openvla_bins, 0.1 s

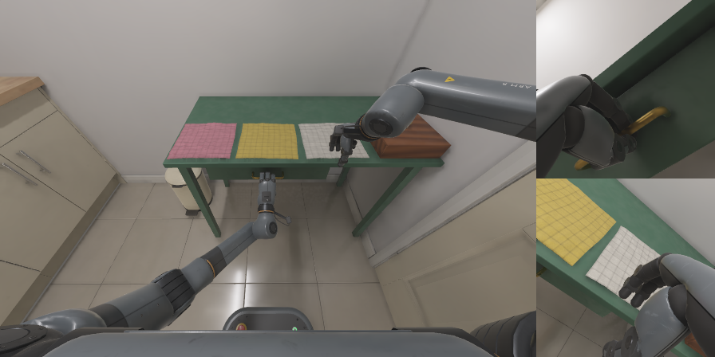R 218 -74 556, -1 66 75, 0 -75 66, 54, tips 17 11 123, 27 82 125, 6 82 124, -13 41 66. L 10 -2 770, 1 -50 87, 1 87 50, 0, tips 17 -44 122, 24 -54 124, 6 -51 124, -14 -57 120. Base. Head 0 49. Camera 1284, 0 -66 -75

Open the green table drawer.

128 128 128 128 128 128 145 128 128 128 128 128 128 128 128 128 128 128 128 128 130 127 128 128 128 0 128 128 128 128 128 128 128 128 128 128 128 128 128 128 128 128 128
